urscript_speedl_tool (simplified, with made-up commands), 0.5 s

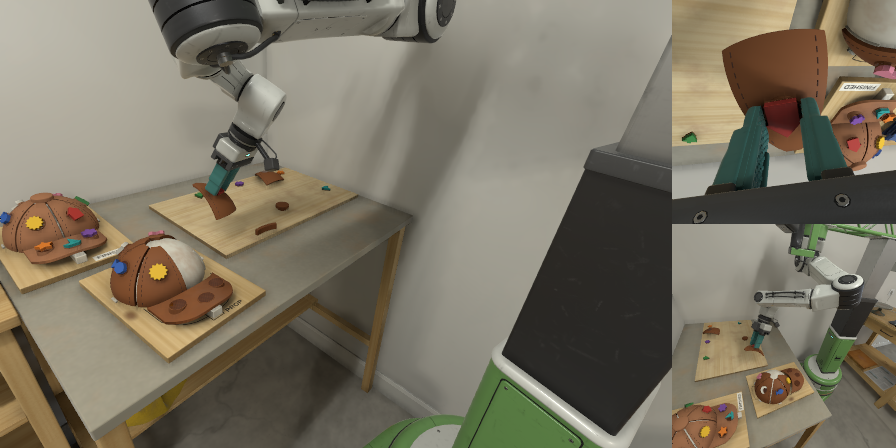R -246 302 713, -49 87 3, -25 -11 -96, 28. Base. Camera 1304, 4 47 88, 100 -8 0

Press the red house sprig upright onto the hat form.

speedl(in_tool([0.085, 0.222, -0.005, -0.03, -0.42, -0.28]), a=5)
rq_move(255)
set_base([0.000, 0.000, 0.000])
